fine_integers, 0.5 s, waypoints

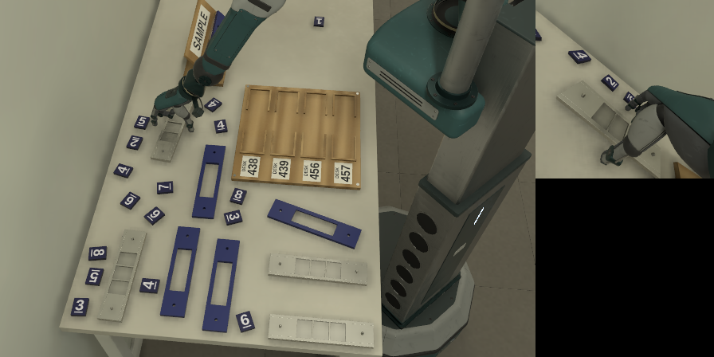R 544 436 800, -1 2 -100, 78 63 0, 60, tips 15 -4 124, 15 98 125, 6 44 74. Base. Camera -414 884 1989, 45 -37 -81, -63 -78 0
54361,43613,79959,-13440,-28181,-122,5982,1531,-403,12416,1503,9787,12549,614,4370,7417,0,0,0

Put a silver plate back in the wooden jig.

54449,43582,79235,-13446,-28192,-157,5400,1529,287,12411,1499,9201,12546,615,4372,7452,30,0,0
